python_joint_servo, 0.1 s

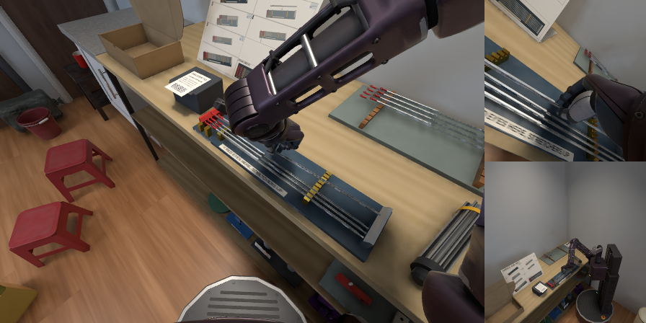R joints 137 9 -132 124 92 -73 146, 429 -62 805, 4 0 -100, 69 -72 2, 1, tips 12 30 104, 20 44 105, 6 45 105, -9 34 52, -18 33 47. Torso joints 431. Base. Head 2 52. Camera 126 2 1145, 62 2 -79, 4 -100 0
arm.servo_j([2.391, 0.162, -2.306, 2.161, 1.605, -1.268, 2.547])
arm.gripper.move(0.001)
arm.move_thumb(0.012, 0.030, 0.104)
arm.move_index(0.020, 0.044, 0.105)
arm.move_middle(0.006, 0.045, 0.105)
arm.move_ring(-0.009, 0.034, 0.052)
arm.move_little(-0.018, 0.033, 0.047)
torso.move(0.431)
base.move(0.000, 0.000, 0.000)
head.move(0.035, 0.907)

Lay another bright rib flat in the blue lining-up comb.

arm.servo_j([2.385, 0.149, -2.311, 2.160, 1.601, -1.273, 2.589])
arm.gripper.move(0.000)
arm.move_thumb(0.012, 0.033, 0.103)
arm.move_index(0.020, 0.041, 0.105)
arm.move_middle(0.006, 0.044, 0.105)
arm.move_ring(-0.009, 0.034, 0.053)
